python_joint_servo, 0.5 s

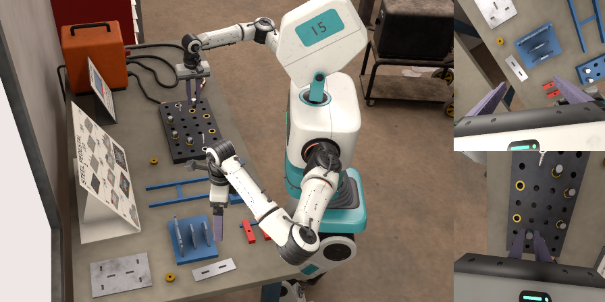R joints 107 53 -103 86 -80 91 -77, 507 -333 96, -1 1 -100, 94 33 0, 23. L joints 106 78 -78 120 107 -112 46, 337 355 178, 0 0 -100, 0 -100 0, 128. Torso joints 310. Base. Camera 258 1327 1308, 5 -75 -66, -100 -8 2
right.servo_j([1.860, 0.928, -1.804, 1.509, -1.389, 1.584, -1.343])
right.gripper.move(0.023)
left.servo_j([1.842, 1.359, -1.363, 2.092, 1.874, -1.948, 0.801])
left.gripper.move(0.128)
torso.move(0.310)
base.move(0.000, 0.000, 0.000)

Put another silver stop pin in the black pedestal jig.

right.servo_j([1.811, 0.938, -1.814, 1.449, -1.422, 1.541, -1.412])
right.gripper.move(0.010)
